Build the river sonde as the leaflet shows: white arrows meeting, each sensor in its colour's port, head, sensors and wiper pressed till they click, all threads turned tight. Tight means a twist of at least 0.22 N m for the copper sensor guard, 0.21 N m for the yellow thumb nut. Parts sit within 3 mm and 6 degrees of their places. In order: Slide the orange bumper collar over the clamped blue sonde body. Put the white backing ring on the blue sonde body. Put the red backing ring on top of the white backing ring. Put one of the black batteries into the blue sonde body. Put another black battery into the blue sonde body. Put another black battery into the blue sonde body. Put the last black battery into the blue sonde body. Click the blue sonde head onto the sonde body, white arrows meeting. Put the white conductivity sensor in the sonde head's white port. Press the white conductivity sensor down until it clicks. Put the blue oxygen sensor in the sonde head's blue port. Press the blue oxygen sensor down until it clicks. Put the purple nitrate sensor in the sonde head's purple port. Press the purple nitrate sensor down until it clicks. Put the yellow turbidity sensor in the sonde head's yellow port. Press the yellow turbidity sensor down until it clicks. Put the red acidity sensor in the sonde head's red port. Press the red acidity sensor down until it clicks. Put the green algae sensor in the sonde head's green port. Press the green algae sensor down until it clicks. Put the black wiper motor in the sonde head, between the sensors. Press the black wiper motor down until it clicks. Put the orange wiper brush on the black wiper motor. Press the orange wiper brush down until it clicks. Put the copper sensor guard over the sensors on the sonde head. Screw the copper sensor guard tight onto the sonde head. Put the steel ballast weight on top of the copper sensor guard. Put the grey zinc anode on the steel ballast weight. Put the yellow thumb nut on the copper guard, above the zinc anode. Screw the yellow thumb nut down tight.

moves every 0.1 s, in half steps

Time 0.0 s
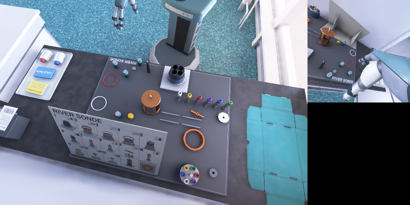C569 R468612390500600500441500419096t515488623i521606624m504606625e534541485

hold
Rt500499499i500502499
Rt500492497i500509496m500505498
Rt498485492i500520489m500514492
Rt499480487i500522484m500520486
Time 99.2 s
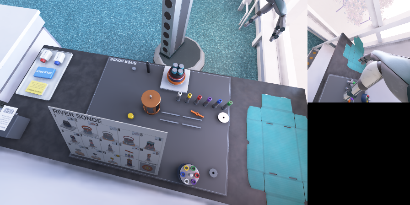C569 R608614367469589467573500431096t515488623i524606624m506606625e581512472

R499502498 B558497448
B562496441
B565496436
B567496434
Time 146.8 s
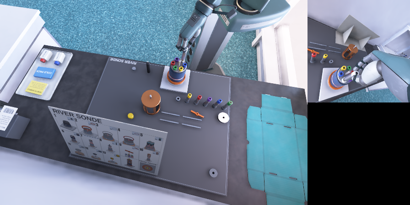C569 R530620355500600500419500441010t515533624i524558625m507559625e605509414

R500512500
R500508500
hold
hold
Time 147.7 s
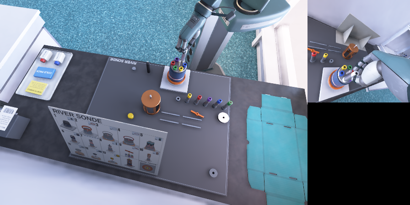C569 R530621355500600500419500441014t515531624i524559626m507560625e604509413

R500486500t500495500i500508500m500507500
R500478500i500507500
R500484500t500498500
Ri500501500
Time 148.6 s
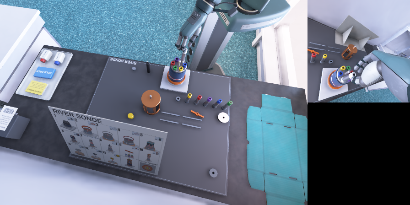C569 R530618355500600500419500441018t515530624i524562626m507564625e607509415

Rt500504500i500494499m500496500
Rt500504500i500495500m500496500
Rt500504500m500496500
Rt500504500i500496500m500496500
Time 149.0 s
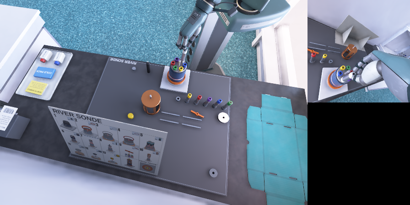C569 R530618355500600500419500442008t515535624i524557625m507559625e607509415

Rt500504500i500495500m500496500
R500504500t500504500i500495500m500495500
R500510500t500504500m500495500
R500512500t500504500m500495500
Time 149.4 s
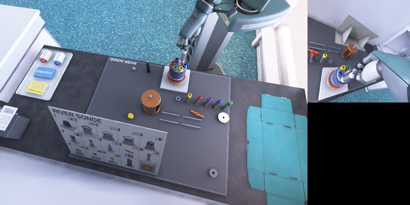C569 R530619355500600500419500442000t515539624i524552626m507554625e606509414

R500512500t500501500i499498500m499500500
R501516502t500507498i499495499m499499500
R500522500
R500524500m500499500
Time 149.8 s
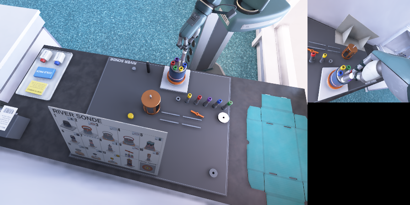C569 R530619355499600500419499442000t515540625i524549625m506551624e605509414

R503526501i499497499
Rt501508497m500499500
Rt501509497i498497499m500498500
R501520502t501510496i498496498
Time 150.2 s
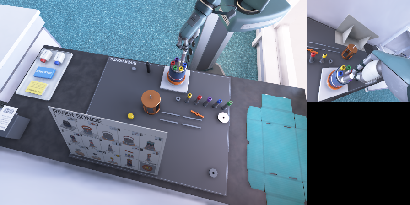C569 R530619355499600499419499441000t515540624i524549625m506551623e605509414

R501514502
R501504502t502512495i498494497m500497499
R501496502
R501488502t502513495
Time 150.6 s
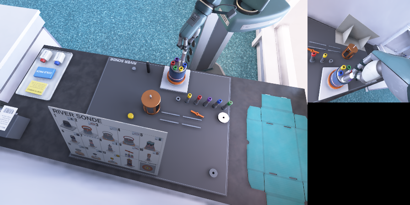C569 R530619355500600500419500441000t515542623i524551626m506550624e606509414

R501482502t502513496i498491497m500496499
R500488500t501510497i498494498m500497499
Rt501511496m500496498
Rt502513495i498493497m499495497
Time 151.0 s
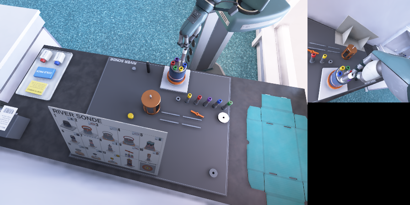C569 R530617355500600500419500442000t515543623i523550625m507550624e607509415

hold
R500496500i498493497
R504484496t501506497i499500499m500501499
R511476490500496500500t500491500i500511501m501512501
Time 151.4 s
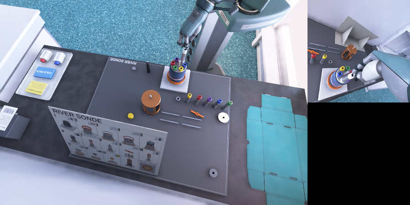C569 R531615355500600500419500441000t515544623i524550625m506551624e608509416

R522488478500490500500t500481501i501519500m501519501
R535506463500486500500t500480502i501515501
R546524448500482500500i499512500m500510501
R556534438500478500500
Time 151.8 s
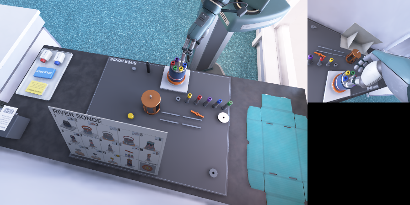C569 R537616348500600500425500433027t515526624i525567626m507569625e608509416

R565540432500476500500
R567544429499474498500m500501500
R566546427499474498500
R567550429499476498500
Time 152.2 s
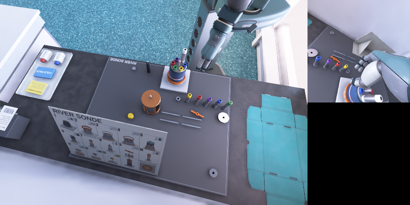C569 R550625334500600501439501421032t515523625i523570626m507570625e603510407

R567552429497476499500
R566554431497478499500
R565556432499478498500
R564556435500480500500
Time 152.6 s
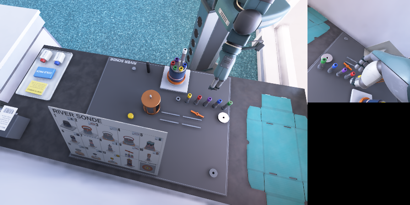C569 R563637319500600501454501411032t515523625i523570626m507570625e598514393

R556552443497482499500
R548548454497486499500
R533542468497490499500
R519534479
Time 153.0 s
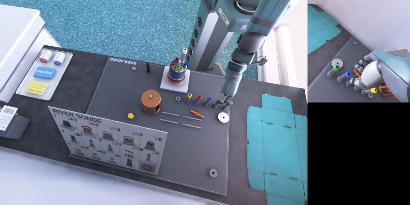C569 R573647309500600500464500407032t515523625i523570626m507570625e596519380

R511520490
R505506497500498500500
hold
hold
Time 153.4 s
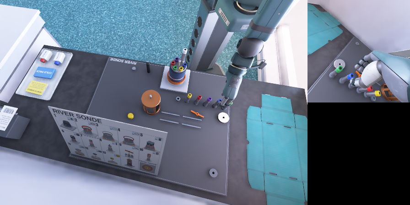C569 R574650308500600500465500406032t515523625i523570626m507570625e596521377

R500516500
R500530500
R500530500
R500522500
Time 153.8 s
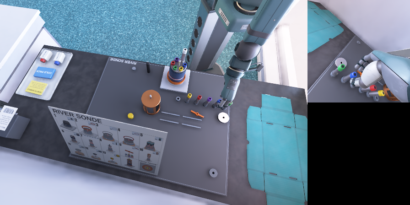C569 R574655308500600500465500406032t515523625i523570626m507570625e595523374

R500512500
R500504500
hold
hold
R500500500t500506500i500494500m500495500
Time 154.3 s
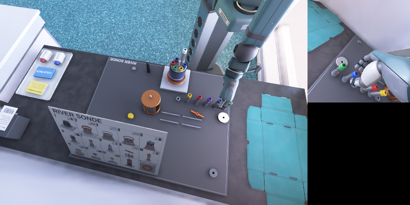C569 R574656308500600500465500406032t515523625i523570626m507570625e594524372

hold
Rt500506500i500494500m500495500
Rt500505500i500494500m500495500
Rt500505500i500494500m500495500
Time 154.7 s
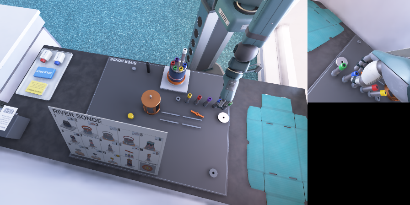C569 R574656308500600500465500406019t515530625i523563626m507565625e594524372

Rt500505500i500494500m500495500
Rt500505500i500494500m500495500
Rt500500499i500499499m500495500
Rt500505498i500497498m500499499
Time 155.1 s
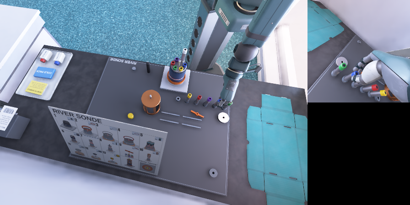C569 R574656308500600500465500406012t515532625i524558626m507560626e594524372

Rt501512496i499494498m499497498
Rt502518495i499492498m499495497
Rt501514496i499493498m500495498
hold
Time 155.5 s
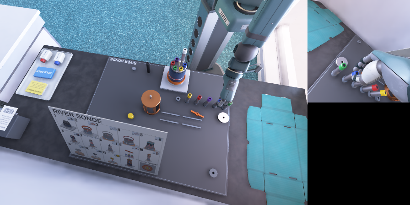C569 R574656308500600500465500406010t515534624i524558626m506560625e594524372

hold
R500490500
R500472500
R497452504500502500500
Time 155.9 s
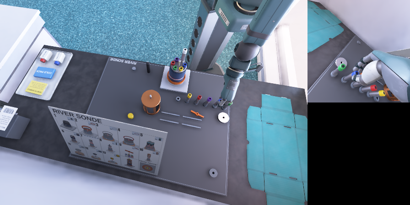C569 R574654308500600500465500406010t515534624i525558626m507560625e595523375

R493434508
R487422513500504500500
R478412520500508500500
R467414532502512499500t502513496m499494497
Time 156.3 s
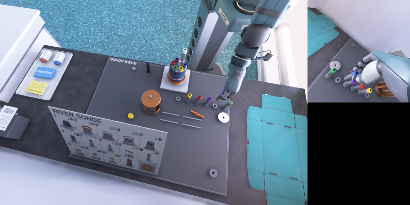C569 R571637311500600499461500408010t515534624i525558626m507560625e599515389

R452424544502514499500t502515495i498492497m499493496
R445432552500518500500t502516495i497491497m499492497
R441436556500520500500t502517494m500492496
R437440558501520502500m500492497
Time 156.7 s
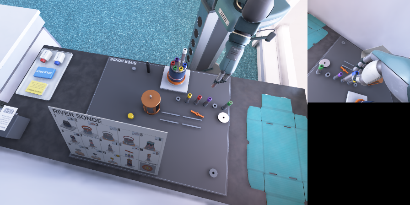C569 R561621321500600499450500414009t515534624i524558626m506560625e604510406

R434442560503522501500
R432444561502522499500
R433446562501524502500
R433448562501522502500
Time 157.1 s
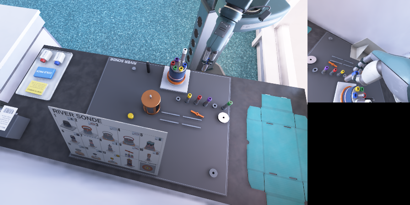C569 R548609334500600499436500423009t515535624i523558626m507560625e610509416

R434452560503522501500
R440462554502520499500
R450476547500518500500
R461496537501512502500
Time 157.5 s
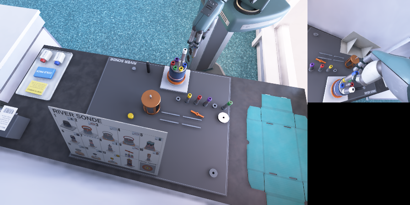C569 R536601345501600499425500434009t515535624i523558626m507560625e613509420

R474522524501506502500
R486546512500504500500
R492560506500502500500
R497558504
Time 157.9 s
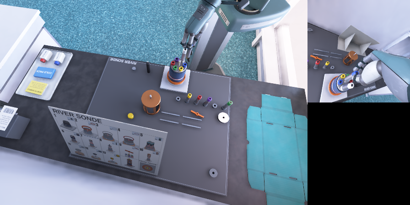C569 R533609348500600500423500437009t515535624i523558626m507560625e609509417

R499548503
R498530501
R500512500
hold
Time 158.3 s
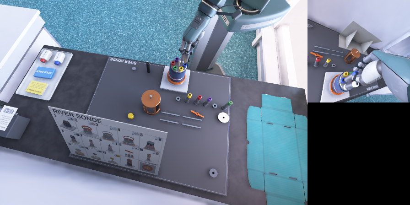C569 R532616348500600500423500436009t515535624i523558626m507560625e606509413

hold
hold
R501508502496504502500
R502518504494506501500
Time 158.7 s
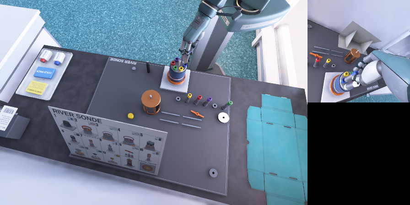C569 R533617348499600498422498438009t515535624i523558626m507560625e606509413

R501518502496504500500
R500516500
R500512500
R500510500
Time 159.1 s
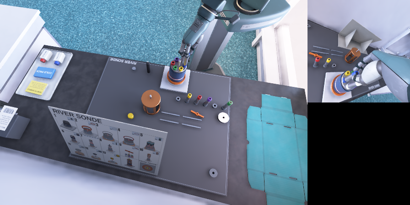C569 R533621348499600497421498439009t515535624i523558626m507560625e604509412

hold
hold
hold
Rt502512496i499493497m499494497
R500498500t501504499i500497499m500498499
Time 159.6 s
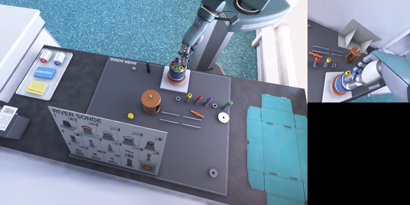C569 R533621348499600497421498439010t515534624i524558626m506560625e603509412

R500496500t500499500i500501500m500501500
R500494500t500497500i499504500m500504500
R500486500t500495500i500505500m500505500
R500480500t500494500i500509500m500507500
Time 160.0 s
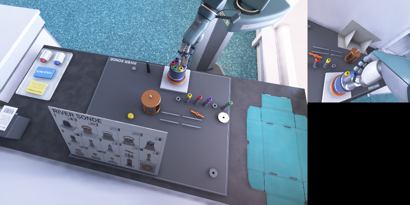C569 R533619348499600497421498439018t515530624i524562626m506564625e604509412

R500484500t500496500i500506500m500504500
R500494500m500501500
hold
Ri500499500
Rt500506500i500494500m500495500
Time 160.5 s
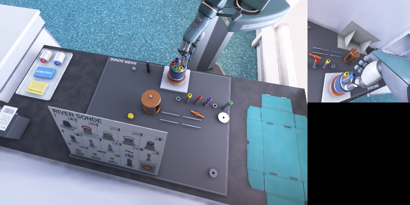C569 R533618348499600497421498439024t515527624i523567626m506566625e606509413

R499500503504498498500
R497500504506496499500i500494500m500495500
R496500502504496500500t500505500i500494500m500495500
Rt500504500i500494500m500495500
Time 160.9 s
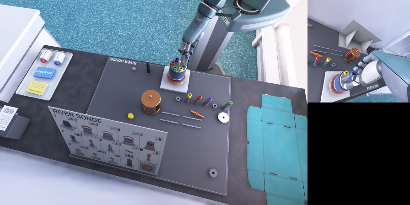C569 R532618349500600500422500437010t515534624i524559626m506560625e605509413

Rt500504500i500494500m500495500
Rt500505500i500493499m500495500
Rt500505500m500495500
Rt500505500m500495500
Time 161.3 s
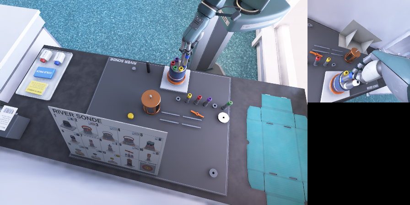C569 R532618349500600500422500437000t515540625i524551625m506554625e605509413

R500506500t500501500i500499500m500499500
R500510500t500506498i499496499m500497499
R500512500t501512495i498493498m499495497
R502514499t502518493i498491497m499492496
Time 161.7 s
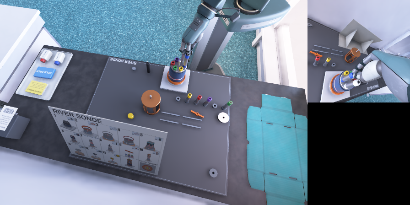C569 R532619349500600499422499437000t515542624i523549625m506551624e604509412

R503520501t501510496i499495498m500496498
R501524502t501505498i500498499m500499500
R501528502
R504530503
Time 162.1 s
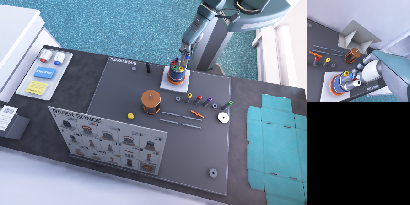C569 R532619348499600499422498437000t515541624i524549625m506550625e604509412

R504532503
R502530504
R502526504
R504518503
R504510503
R504500503
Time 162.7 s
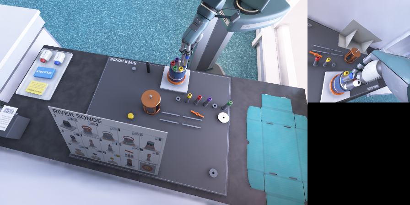C569 R532619349500600499422499437000t515541624i524549625m506550625e604509412

R504492503
R501486502t501507498i499497499
Rt501508498i499496499m500498499
Rt501509497m500497498
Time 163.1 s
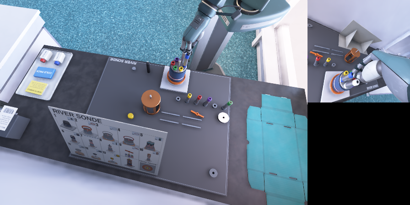C569 R533617349500600500422500437000t515542624i524550625m506550625e606509414

R499500498t501510497i498495498
Rt501511496i498495498m500496498
R500498500
R503486496500498500500t501503498i499501499m500502499
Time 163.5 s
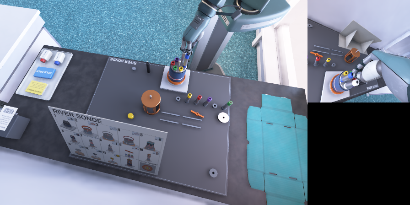C569 R532617349500600500423500437000t515543624i524550625m507550624e606509414

R508478489500496500500t500490501i500512501m500512501
R520490477500492500500t500481501i502517501m500515501
R527510464500488500500t500481501i501514500m500517501
R537530453500484500500i500511499
